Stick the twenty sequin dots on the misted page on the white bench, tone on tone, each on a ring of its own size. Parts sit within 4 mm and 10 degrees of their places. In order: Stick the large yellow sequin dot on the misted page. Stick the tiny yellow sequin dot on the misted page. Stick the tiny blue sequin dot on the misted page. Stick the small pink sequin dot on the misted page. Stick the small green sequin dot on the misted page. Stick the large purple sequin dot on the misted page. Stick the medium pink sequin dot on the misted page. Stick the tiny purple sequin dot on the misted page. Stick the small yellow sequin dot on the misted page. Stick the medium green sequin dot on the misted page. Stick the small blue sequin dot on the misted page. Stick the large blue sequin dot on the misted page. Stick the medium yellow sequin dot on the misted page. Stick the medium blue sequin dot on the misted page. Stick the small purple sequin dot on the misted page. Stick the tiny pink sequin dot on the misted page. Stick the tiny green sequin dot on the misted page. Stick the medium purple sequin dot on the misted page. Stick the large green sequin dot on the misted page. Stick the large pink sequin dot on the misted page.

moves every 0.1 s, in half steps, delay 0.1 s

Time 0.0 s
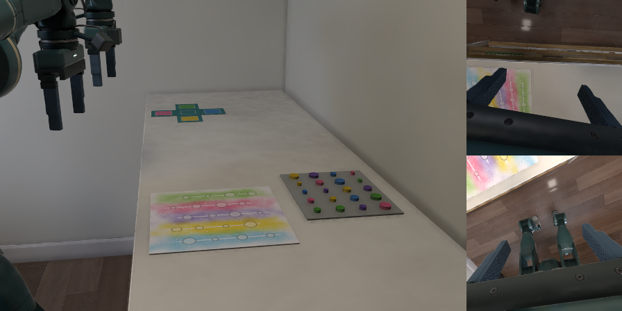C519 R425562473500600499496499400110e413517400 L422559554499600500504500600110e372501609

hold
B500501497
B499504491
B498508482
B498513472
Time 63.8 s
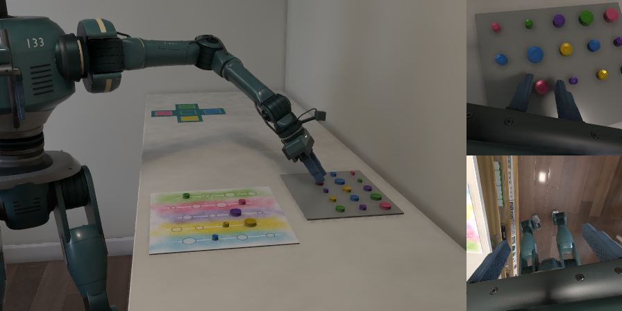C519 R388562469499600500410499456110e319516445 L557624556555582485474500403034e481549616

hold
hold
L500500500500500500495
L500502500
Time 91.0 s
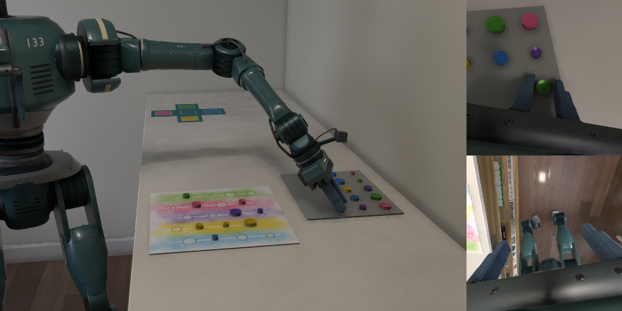C519 R388562469499600500410499455110e319516445 L563626516556582485474500403029e497548583

hold
hold
hold
L500496500
L500488500
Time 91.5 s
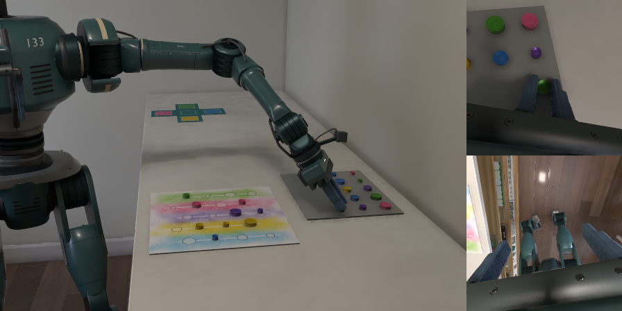C519 R388562469499600500410499456110e319516445 L563625517556582485474500403020e497548583

L492476503500502500500
L478466512500504500500
L457468523500506500500
L437480533500508502500
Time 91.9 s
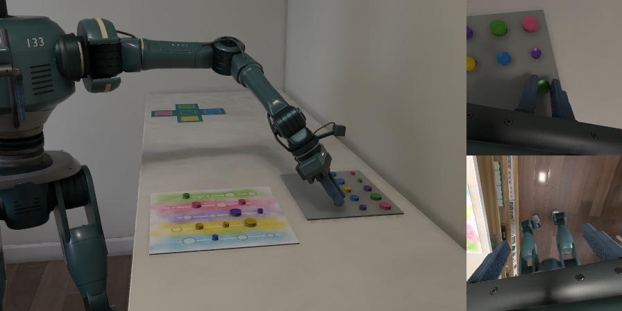C519 R388562469499600500410499456110e319516445 L561621517555582485473500404020e496547587

L420490542500510502500
L407496548500512500500
L399500551500514500500e454502587
L397502552500514500500e447504584
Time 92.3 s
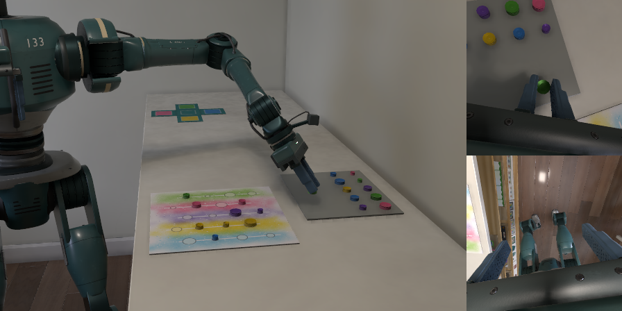C519 R388562469499600500410499456110e319516445 L548618525554582481467500405020e490546603

L397504554500514502500e443506581
L397506554500514502500
L403510551500514502500
L412512545500512500500
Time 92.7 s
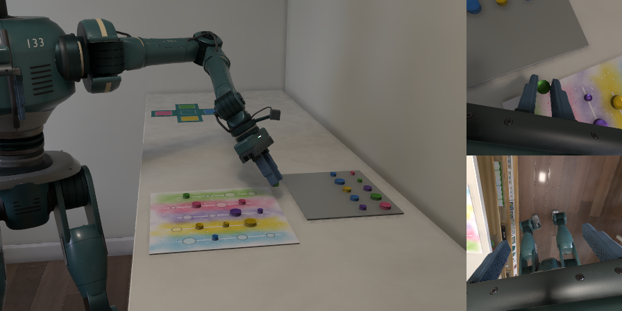C519 R388562469499600500410499455110e319516445 L523618537552582475457500410020e478547620

L429514536500510500500
L449514525
L472512515500504502500
L489506506
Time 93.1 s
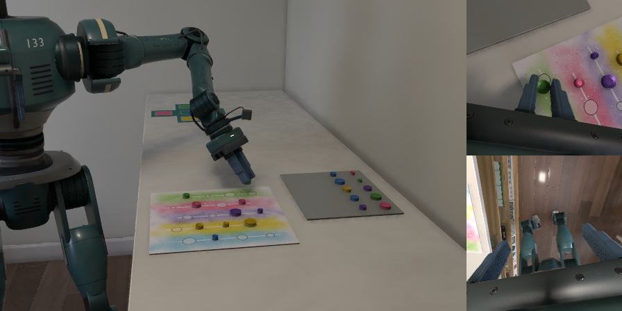C519 R388562469499600500410499456110e319516445 L509620545550582471451500413020e469545629

hold
hold
hold
L518508487
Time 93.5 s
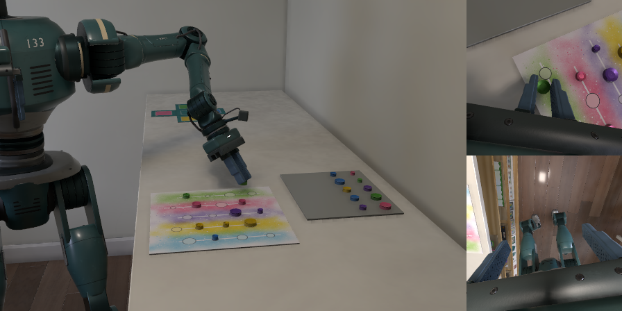C519 R388562469499600500410499456110e319516445 L507621546549582471450499414020e468545630

L533516476
L531520479
L517518491
L506516497
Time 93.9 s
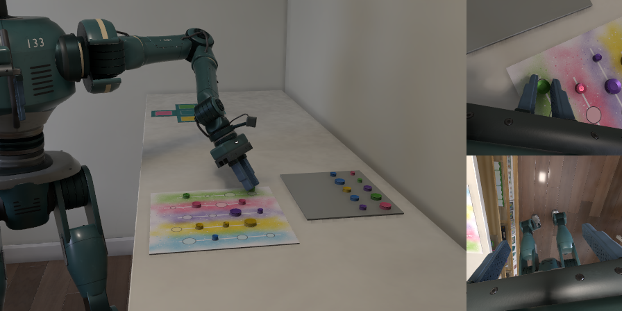C519 R388562469499600500410499456110e319516445 L512624542549582471450499414020e473546625

L502514500500500500510
L500508500500500500508
L500504500
hold
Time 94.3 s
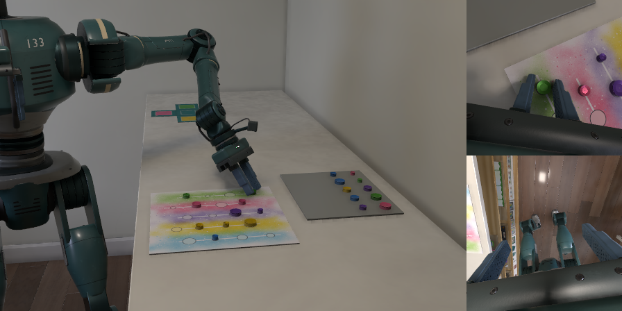C519 R388562469499600500410499456110e319516445 L512626542549582471450499414028e474546624

L500498500
L500488500
L500480500
L500484500e491504508
hold
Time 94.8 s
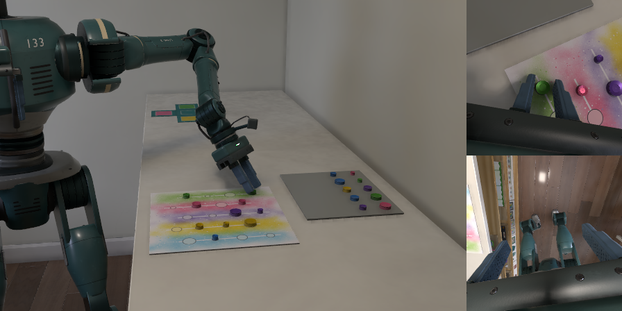C519 R388562469499600500410499456110e319516445 L512624542549582471450499414028e474546625

L500498500
L500500500500500500472
hold
L500500500
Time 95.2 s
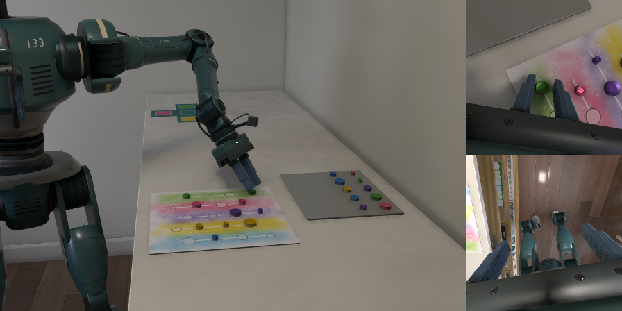C519 R388562469499600500410499456110e319516445 L512623542549582471450499414023e473546625

hold
hold
hold
hold
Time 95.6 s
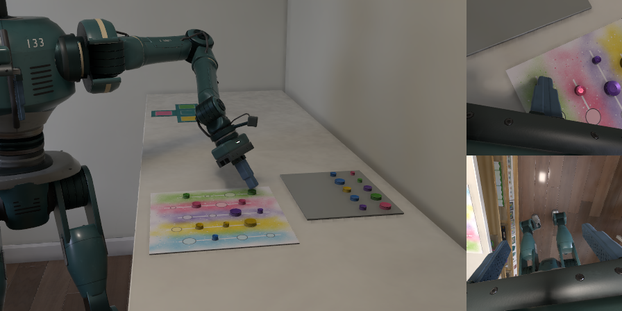C519 R388562469499600500410499456110e319516445 L512623542549582471450499414000e473546625

L500504500
L500508500
L500510500
L502510500
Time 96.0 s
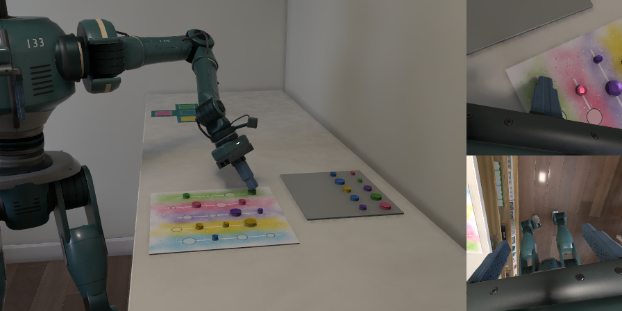C519 R388562469499600500410499456110e319516445 L512624542549582471450499414000e473546625

L500510500
hold
L500498500
L502486502
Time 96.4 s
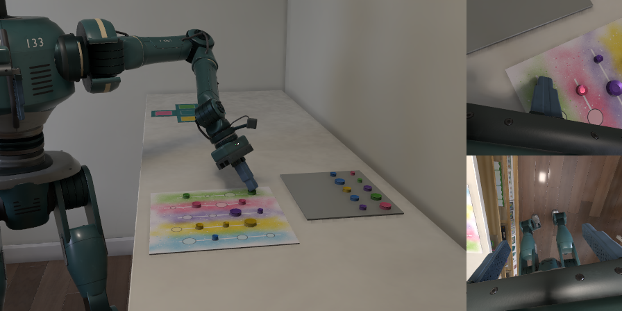C519 R388562469499600500410499455110e319516445 L512625542550582471450499414000e474546625

L515472508500498500500
L531466517500496500529
L554474530500492500500
L573484538500490500500
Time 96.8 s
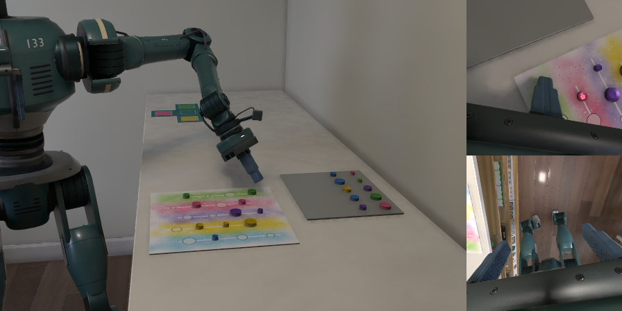C519 R388562469499600500410499456110e319516445 L517619545550582472452499413000e471545627

L589492548500488500500e496498503
L598494554502486500500e504502499
L603496556502486500500
L602498554500486500500
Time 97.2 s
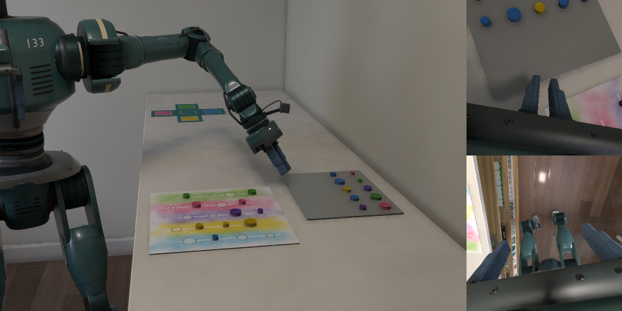C519 R388562469499600500410499455110e319516445 L536618555552582477460500408019e471545627

L603500556500486500500
L601502556500486498500
L592506552500488498500e530508473
L580510543500488500500e528510471
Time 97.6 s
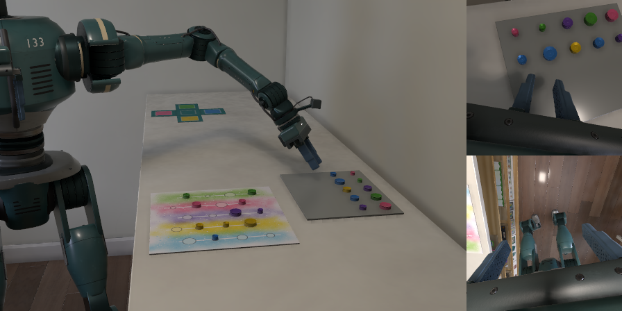C519 R388562469499600500410499456110e319516445 L558618566554582482469500405029e475544623

L560510531502492500500
L540510522502494500500
L518506511
hold
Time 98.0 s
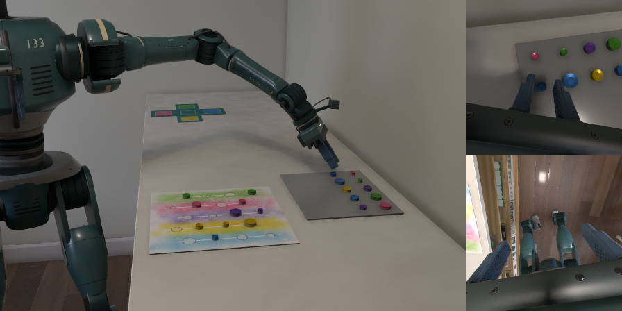C519 R388562469499600500410499456110e319516445 L569620572555582486474500403029e480545617

hold
hold
hold
L500514498
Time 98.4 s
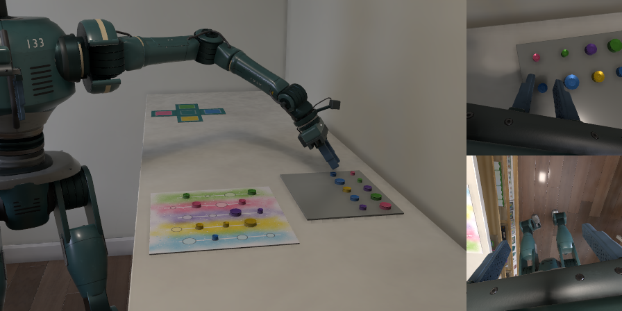C519 R388562469499600500410499456110e319516445 L570620572555582486474500403029e481545617

L500528498
L500528498
L500518498
L500510500
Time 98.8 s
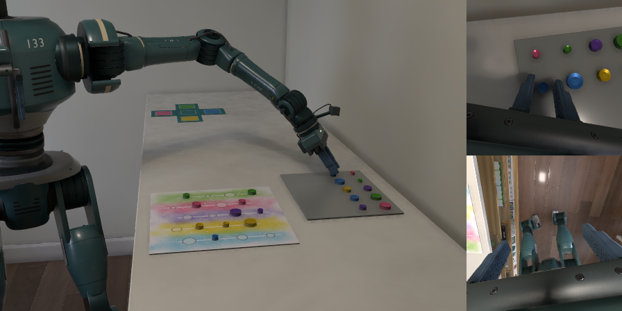C519 R388562469499600500410499455110e319516445 L569625572555582486475500403029e482545615

hold
hold
L500500500500500500495
hold
hold
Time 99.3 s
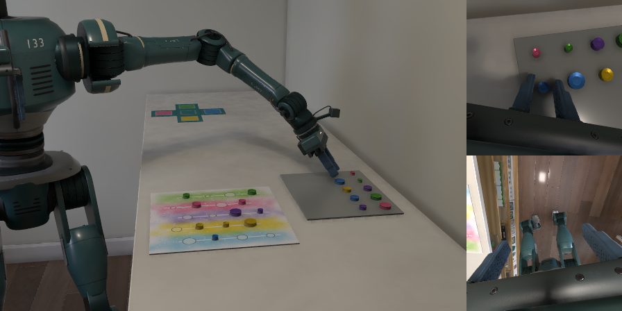C519 R388562469499600500410499455110e319516445 L569626572555582486475500403029e483545615

hold
L500500500500500500486
hold
L500500500
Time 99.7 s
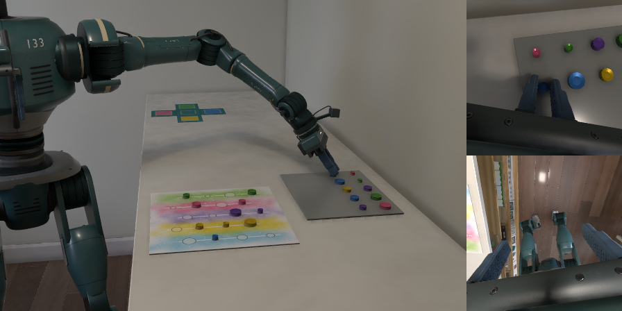C519 R388562469499600500410499456110e319516445 L569626572555582486475500403020e483545615

hold
hold
L500492500
L498482498
L492472487
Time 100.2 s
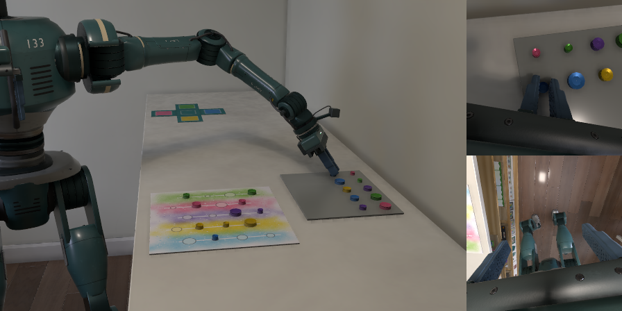C519 R388562469499600500410499456110e319516445 L569625572555582486475500403016e482545615

L481468471
L467474449
L456486432
L447492416e509504490
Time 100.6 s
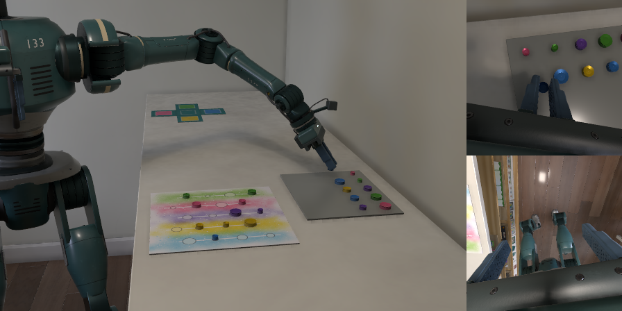C519 R388562469499600500410499456110e319516445 L565619566555582486475500403016e481545617

L440496407e515506483
L439496403e518506473
L439496403e523504466
L437498403
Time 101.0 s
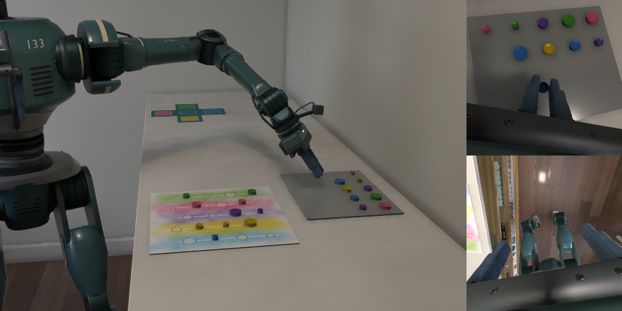C519 R388562469499600500410499455110e319517445 L553618547555582486475501403016e484545613

L437500403
L437502403
L437502403498502500500
L437504403
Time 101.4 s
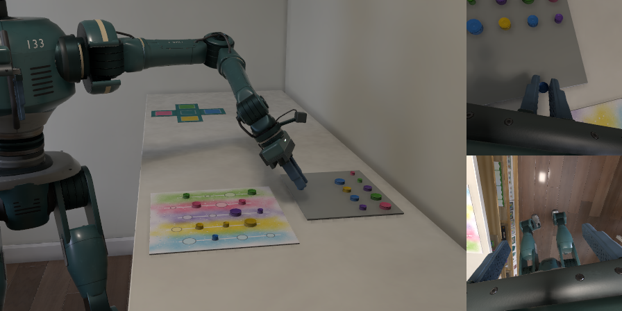C519 R388562469499600500410499456110e319517445 L541618530555582486475500403016e490547603

L439504403e532504415
L437506403500500500500e529500406
L439504405
L443508412
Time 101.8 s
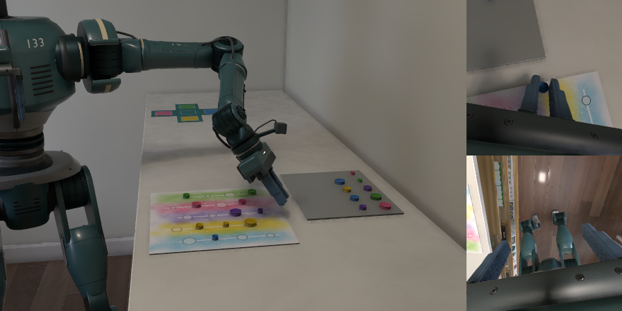C519 R388562469499600500410499456110e319516445 L526618507555582485474500403016e496547586

L451508423
L462510443
L476510464
L489506484
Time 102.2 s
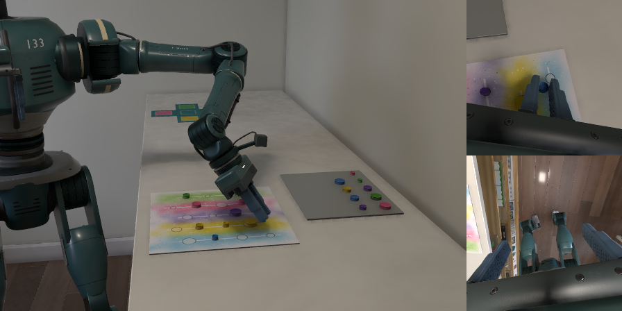C519 R388562469499600500410499456110e319517445 L516620491555582485474500403016e498549569

L497502494
hold
hold
L522508496
L539516493
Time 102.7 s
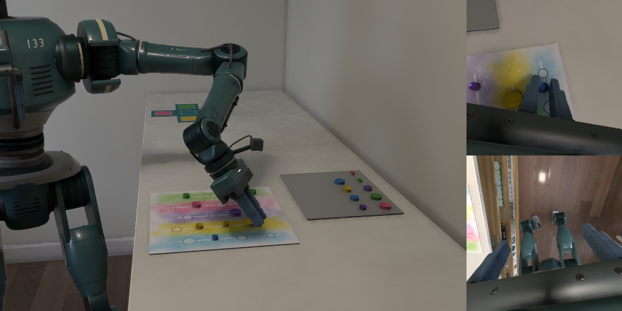C519 R388562469499600500410499455110e319517445 L514621489555582485474500403016e498550566

L534520494
L518518497500500498500
L508514499
L502514502500500500510
